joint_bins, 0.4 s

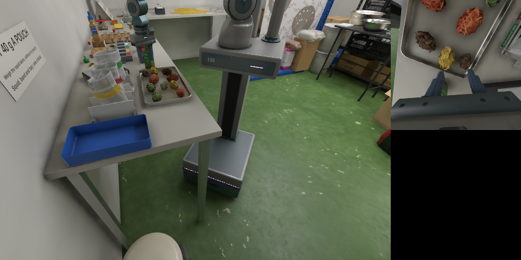R joints 62 37 -13 120 18 24 22, 191 -410 905, 0 0 -100, 94 -35 0, 49. Torso joints 601. Base. Camera 938 191 1236, -69 -30 -66, -40 92 0

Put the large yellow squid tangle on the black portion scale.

123 128 122 145 152 114 159 113 128 128 128 128
